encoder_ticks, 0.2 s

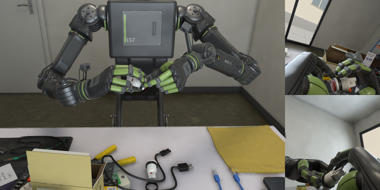R joints 32 30 -33 94 -37 37 123, 495 -20 237, 0 98 -22, 52 19 83, 36, tips 15 22 124, 24 73 125, 6 72 125, -10 40 66, -21 39 60. L joints 44 39 -45 119 46 -40 87, 494 2 239, 6 -92 -39, -99 -2 -10, 15, tips 16 -27 124, 15 -68 125, 6 -45 62, -10 -43 55, -22 -42 51. Torso joints 355. Camera 1144 -31 499, -91 3 -42, 3 100 1
2407,2391,1676,3121,1631,2475,3444,36,15,22,124,24,73,125,6,72,125,-10,40,66,-21,39,60,2545,2496,1535,3400,2571,1590,3039,15,16,-27,124,15,-68,125,6,-45,62,-10,-43,55,-22,-42,51,355

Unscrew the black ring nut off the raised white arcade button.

2409,2375,1688,3097,1633,2517,3404,30,15,25,124,24,70,125,6,68,125,-10,40,66,-21,39,60,2589,2500,1519,3388,2631,1542,3030,0,17,-36,122,16,-59,123,6,-45,62,-10,-43,56,-22,-42,51,355
